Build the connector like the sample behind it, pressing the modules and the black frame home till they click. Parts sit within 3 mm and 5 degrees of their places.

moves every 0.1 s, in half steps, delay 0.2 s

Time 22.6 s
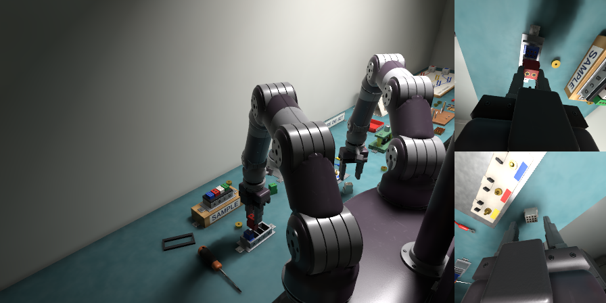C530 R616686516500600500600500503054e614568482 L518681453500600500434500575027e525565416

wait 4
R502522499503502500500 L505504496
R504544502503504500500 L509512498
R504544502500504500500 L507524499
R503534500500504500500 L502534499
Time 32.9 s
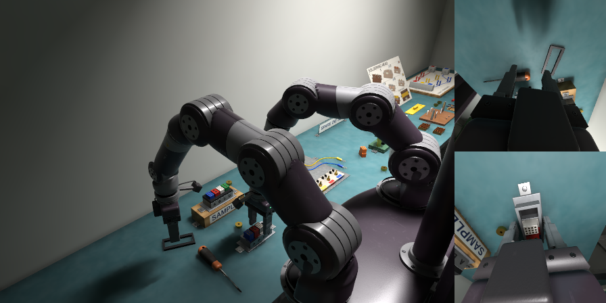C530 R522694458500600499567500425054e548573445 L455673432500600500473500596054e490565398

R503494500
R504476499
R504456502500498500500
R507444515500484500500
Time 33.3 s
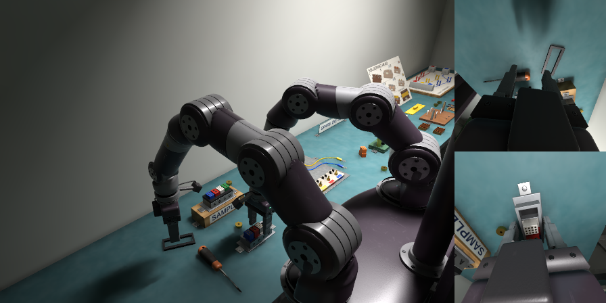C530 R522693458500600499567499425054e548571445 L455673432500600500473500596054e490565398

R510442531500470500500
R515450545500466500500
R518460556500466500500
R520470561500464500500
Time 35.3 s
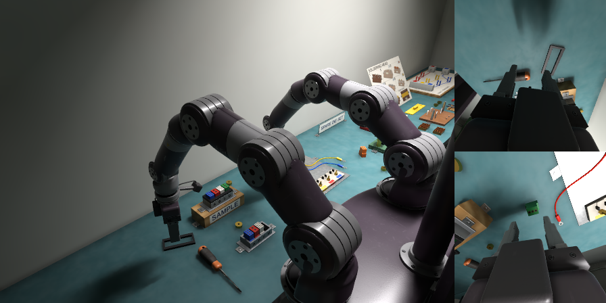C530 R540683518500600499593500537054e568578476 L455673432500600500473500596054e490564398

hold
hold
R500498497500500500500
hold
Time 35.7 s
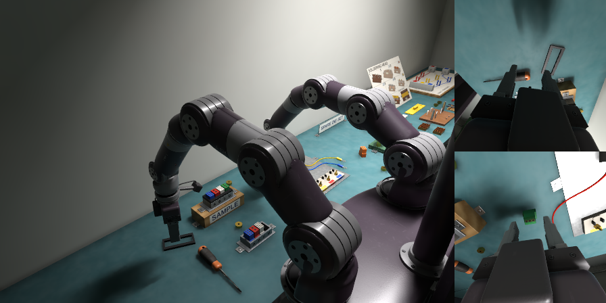C530 R540686519500600500591500542054e568580476 L455673432500600500473500596054e490564398

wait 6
R500498497
hold
hold
hold
R500522497 L500498521500500500518
R500546497 L495500546
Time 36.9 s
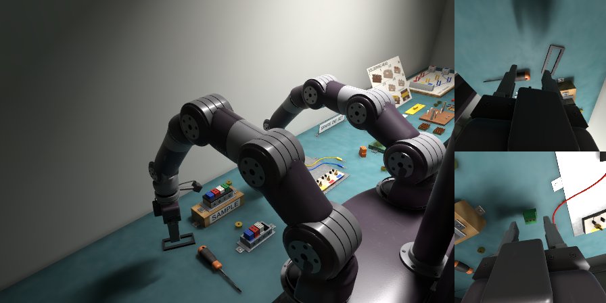C530 R540686519500600500591500542054e568580476 L455673432500600500473500596054e490565398

R500550497 L493520569
R500538497500500500460 L489540577
R502520496500500500460 L492558562
R500504497501500502460 L495564541
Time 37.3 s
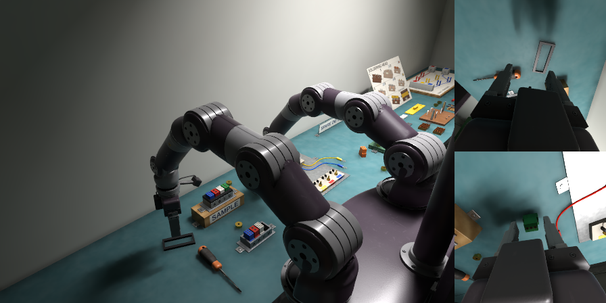C530 R540696519500600500591500542036e567588478 L453680448500600499473501596072e489575406

R502498496501500502473 L500554521503502500500
L501538507
L498518501
R502494499 L500504500
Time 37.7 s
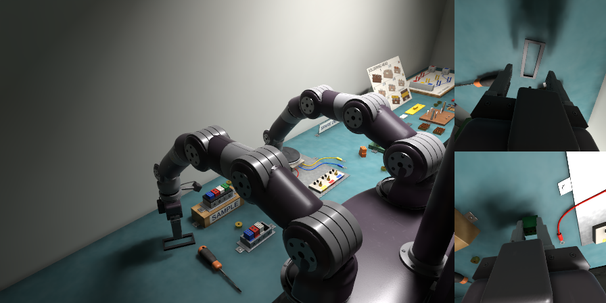C530 R540696519500600500591500542027e567589478 L453690452500600500474501596072e488589410

R500474494500508500500
R499450490500518500500
R497434481499526498500 L502498496
R494428471499534498500
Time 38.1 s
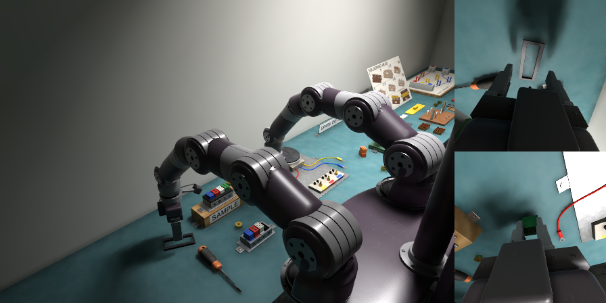C530 R540691518499600500593500536027e567584477 L453691452500600500474500596072e488589410

R491432458500536500500
R489438447500538500500
R487448438499538498500
R486456433499538498500
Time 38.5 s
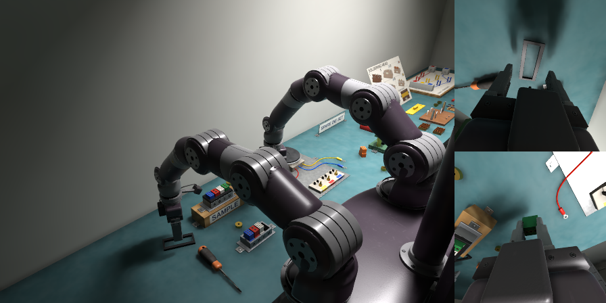C530 R538677510500600501599500510027e567569470 L453691452500600500474500596072e488589410

R485464429500538500500
R484472425500538500500
R484482422497538500500
R483490423498538501500
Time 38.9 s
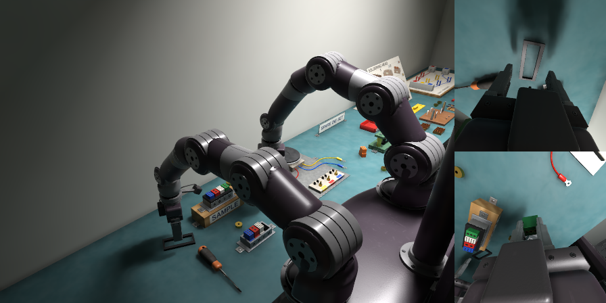C530 R534669495500600501598500481027e566559460 L453691452500600500474500596072e488590410

R484498422500538500500
R484506422500536500500
R484516425500536500500
R484524428498538501500
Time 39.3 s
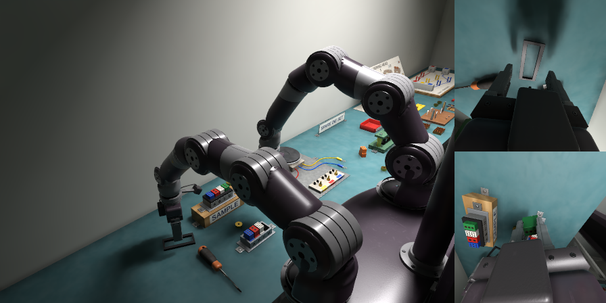C530 R530669478500600501589500454027e563555451 L453691452500600500474500596072e488590410

R487536435498538501500
R489544447500534500500
R493540464500526500500
R496532480498520501500
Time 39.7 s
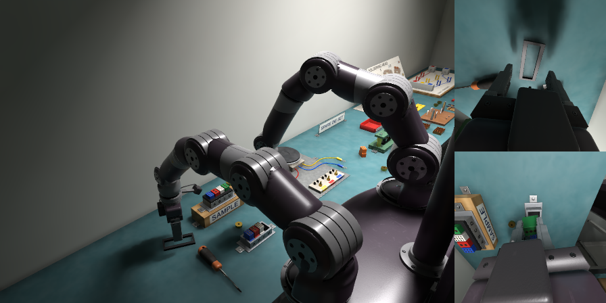C530 R527676464501600501573500431027e557558445 L453691452500600500474500596072e488590410

R499518493
hold
hold
hold
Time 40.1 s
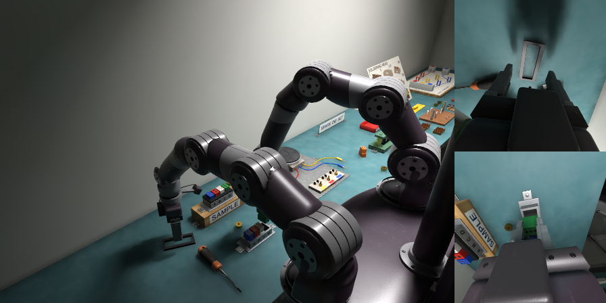C530 R526681462500600500566500425027e554562445 L453691452500600500474500596072e488590410

hold
R502498499
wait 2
R503502500500500503500 L504526499
R503510500 L506554500
R503524500 L506554500
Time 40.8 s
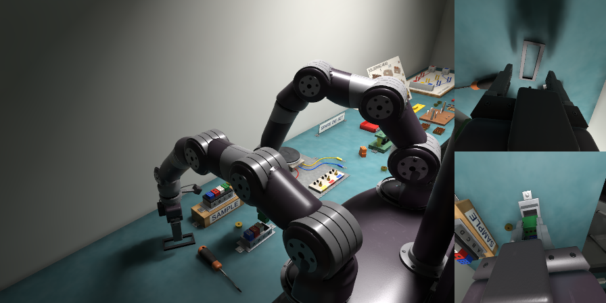C530 R526681462499600500567500425027e554562445 L453693452500600500474500596072e488592410

R501534502 L506542500
R502530499 L504524499500500500500
R502520499
R503518497
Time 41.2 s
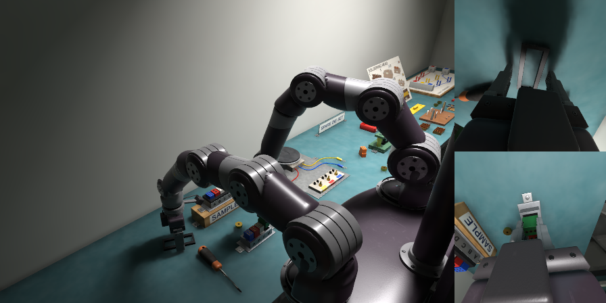C530 R526688462499600499566500425027e552567447 L454703452500600500474500596072e488600411

R502518499498500501500
R502512499
hold
hold
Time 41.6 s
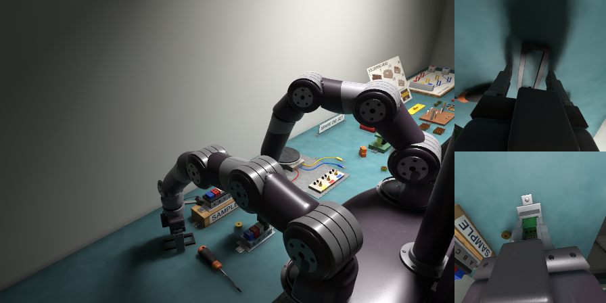C530 R526691462499600499566500425027e551570448 L454703452500600500474500596072e488600411

R502512499 L500498500500500500460
R502524499 L500498500500500500460
R502526499 L502498499500500500460
R502524499 L502498499500500500490
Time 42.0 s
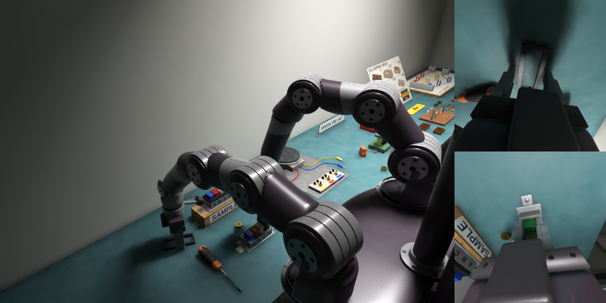C530 R526693462499600499566500425027e551572448 L454703452500600500474500596048e488601411

R500526500 L500498500500500500490
R500524500 L500500500500500500490
R500510500
R498500501
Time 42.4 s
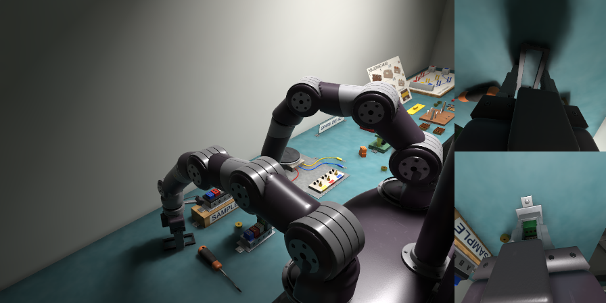C530 R526694462499600499566500425027e550573449 L454702452500600500474500596048e488601411

L498498501
hold
hold
hold
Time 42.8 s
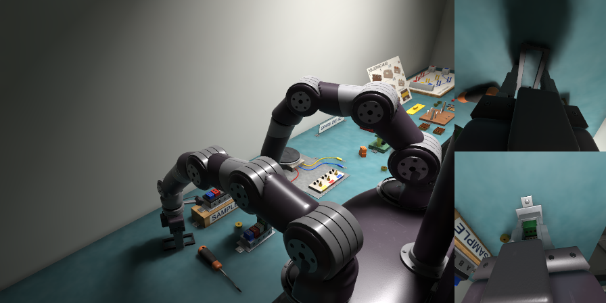C530 R526694462499600499566500425027e551573449 L454703452500600500474500596048e488601411

R498500501501500502527
hold
R500500500500500500500
hold
L504488499
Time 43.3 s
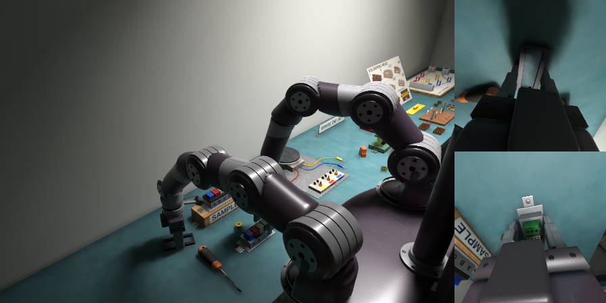C530 R526695462499600499566500425054e551573449 L453703452500600500473500596048e488600411

L507466499500496500500
R502488499 L516440500500492500500
R503468500 L531420500500490500500
R509450508 L550414500499486498500
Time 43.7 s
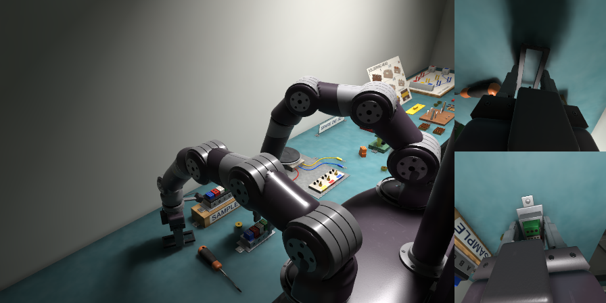C530 R526694462499600499566500425054e551572448 L455696452500600500471500596048e489593411

R524438522 L568418500499484498500
R541440539 L582432501499484498500
R552450556 L593444502499484498500
R560460565502500499500 L600458504499484498500
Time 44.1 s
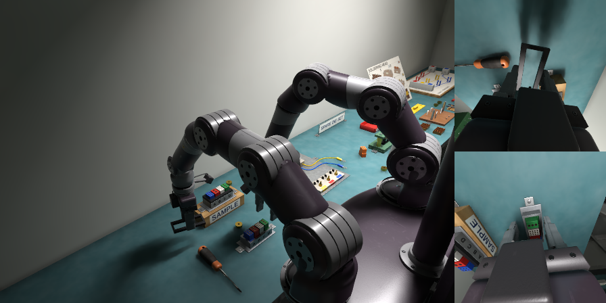C530 R532680468498600499567500425054e558562450 L470678453500600501459499591048e497573410

R565470571 L606472505499484498500
R566478570 L608486504499484498500
R566484570 L608496504499484498500
R568488571 L609510502499484498500
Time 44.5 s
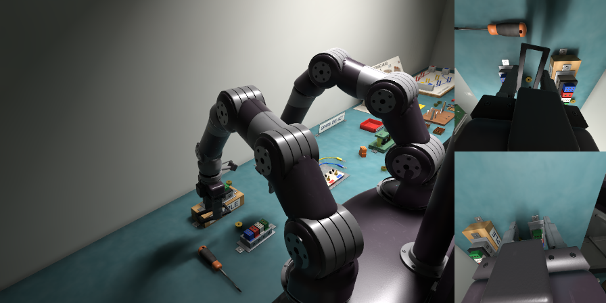C530 R544675482499600499567500425054e569556457 L490673454499600500449500586048e510563411

R569492573 L606526502500484500500
R564496569 L596540503502484499500
R555498559 L575550502500486497500
R542500543 L551552499500488497500
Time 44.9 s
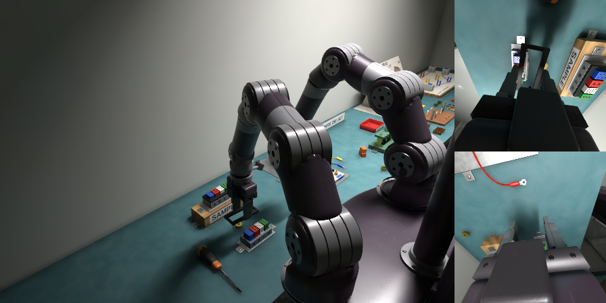C530 R560673499499600499567500425054e579557466 L515679455499600500438500579048e522563415

R527502529503500497500 L528544500502492499500
R516502516 L512528498500496500500
R507498505 L505512496500498500500
hold
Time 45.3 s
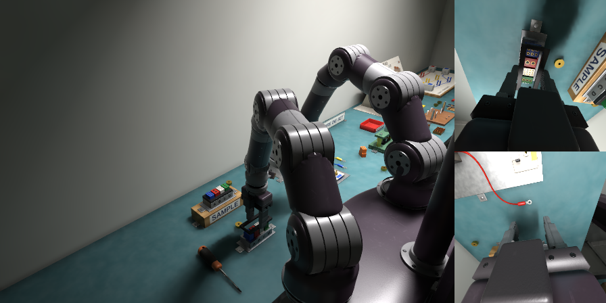C530 R566674505499600500567500425054e583558470 L520687455500600499434500575048e526570419

R500498497
hold
hold
hold
R497498497 L496498495
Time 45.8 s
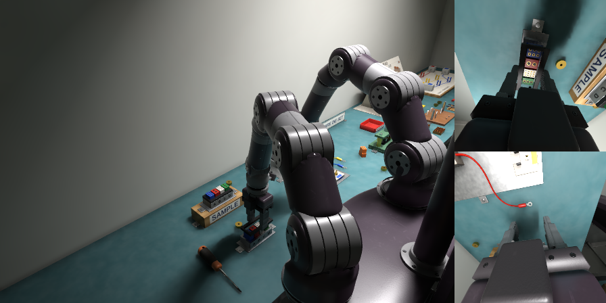C530 R566674505500600500567500425054e583558470 L521688455500600500434500575048e526570419

hold
hold
hold
hold
hold
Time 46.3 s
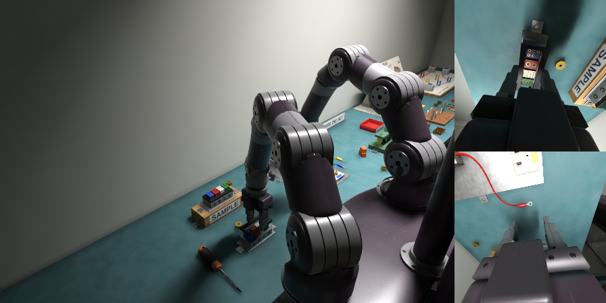C530 R566674505500600500567500425054e583558470 L520688455500600500434500575048e526570419

hold
L498502494515500506500
L498504491527500511500
L502504493519500507500
L505506496507500502500
L503506500
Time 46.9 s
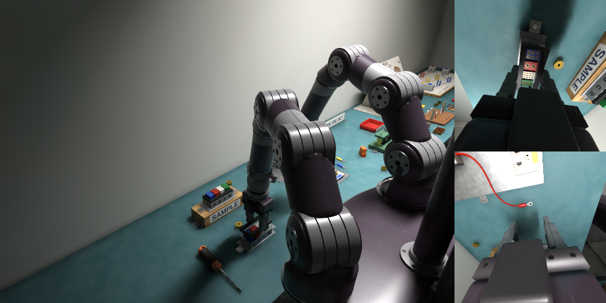C530 R566674505500600500567500425054e583558470 L520688454496599512434488575048e527568417

L504502502
L504500502497500503500
L503500500494498508500
L498498501
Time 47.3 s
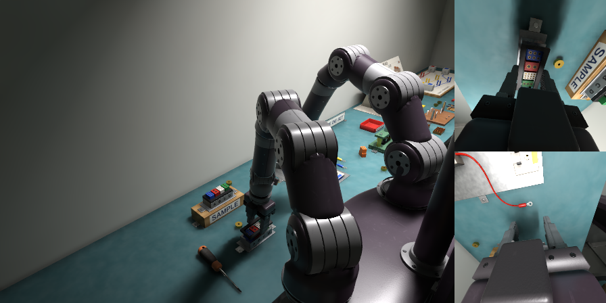C530 R566674505500600500567500425054e583558470 L521690454494599511435488575048e528570417

L494498502498500501500
L496502501492500494500
L497508500487500488500
L497512500488500486500
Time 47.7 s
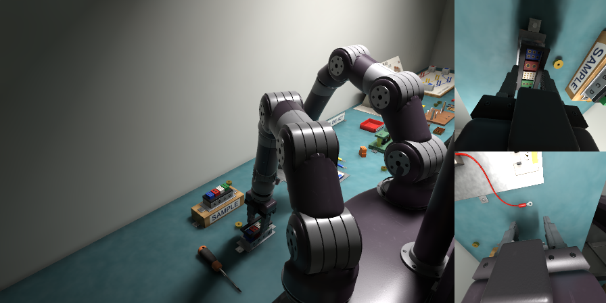C530 R566674505500600500567501425054e583558470 L520690455492599508434489575048e528571418

L499510498492500491500
L500506497
hold
hold
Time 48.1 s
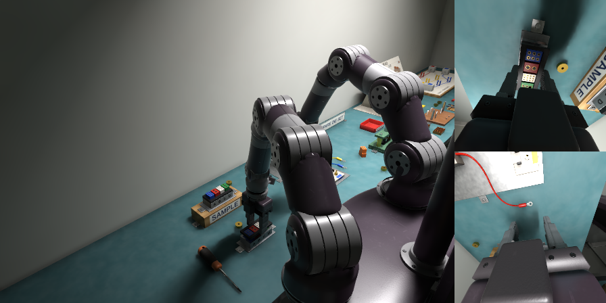C530 R566674505500600500567500425054e583558470 L520692455500600499434501575048e526574420

hold
L499512496
L499524496
L500528497
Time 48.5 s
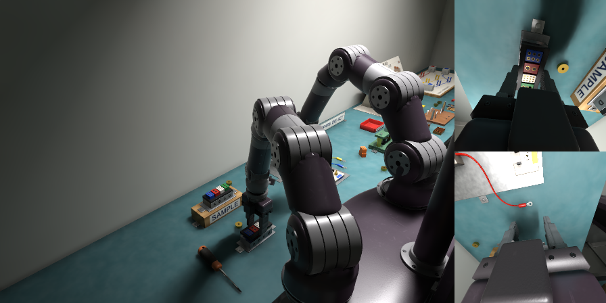C530 R566674505500600500567500425054e583558470 L520693455500600500434500575048e526575421

L500526497
L499528498
L499526498
L499516498
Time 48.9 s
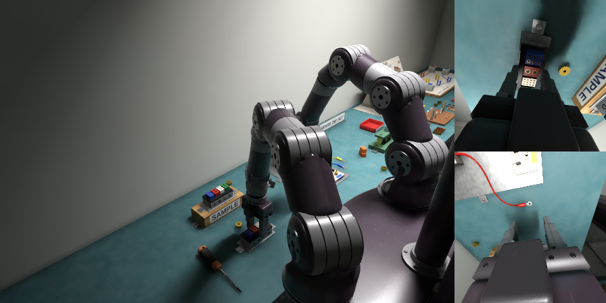C530 R566673505500600501567501425054e582559470 L520695455500600500434500575048e525577421

L499508498
L499506498
hold
hold
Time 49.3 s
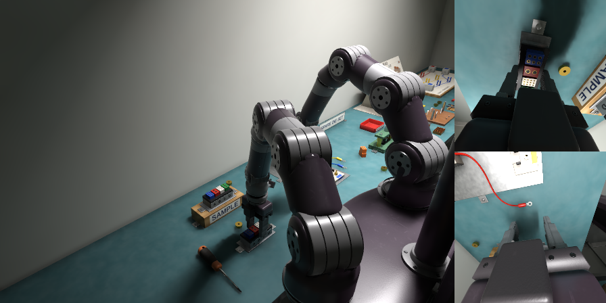C530 R566674505500600500567500425054e583559470 L520695455500600500434500575048e526576421

L499500498
L499496498
L499494498
hold
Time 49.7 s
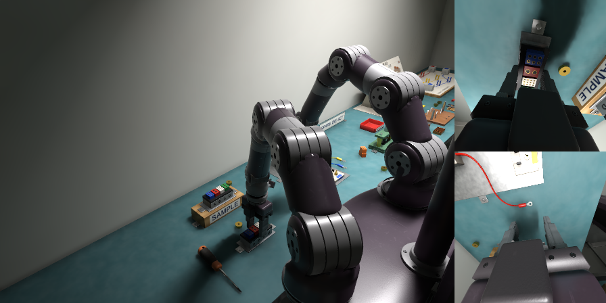C530 R566674505500600500567500425054e583559470 L520695455500600500434500575048e526576421

hold
L499496498500500500524
L499498498
hold
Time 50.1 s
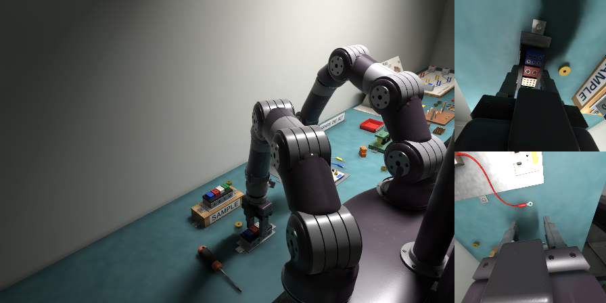C530 R566674505500600500567501425054e583558470 L520695455500600500434500575065e526576421

L500496497
L500478497
L500456497
L500434497
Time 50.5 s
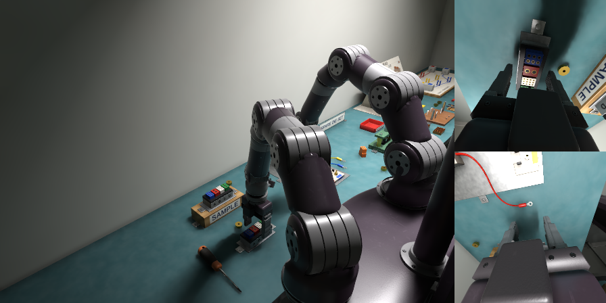C530 R566674505500600500567500425054e583558470 L520693455500600500434500575072e526575420

L502422496
L502416496
L500418497
L500432497
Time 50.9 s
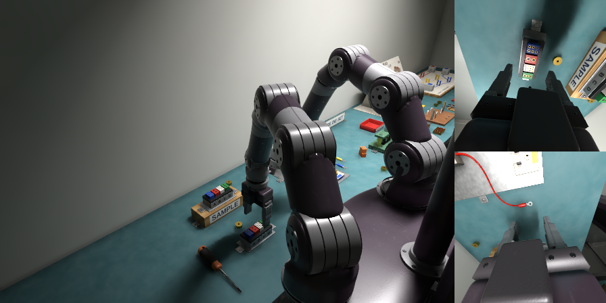C530 R566674505500600500567500425054e583558470 L520677455500600500434500575072e527562415

L500452497
L500474497
hold
hold
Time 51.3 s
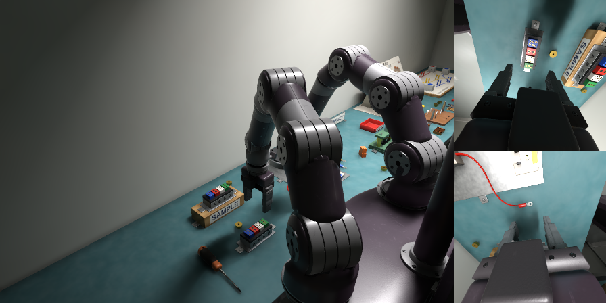C530 R566674505500600500567500425054e583558470 L520666455500600500434500575072e528555411

hold
hold
hold
hold
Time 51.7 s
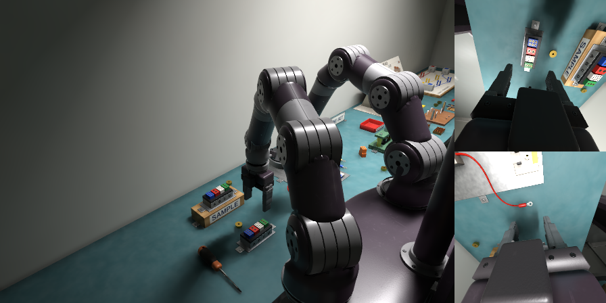C530 R566674505500600500567500425054e583558470 L520666455500600500434500575072e528555411

hold
hold
hold
hold
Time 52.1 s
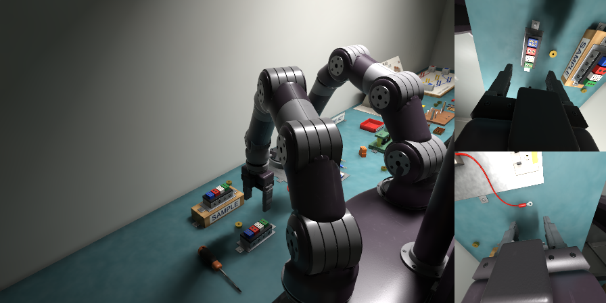C530 R566674505500600500567500425054e583558470 L520666455500600500434500575072e528555411

done
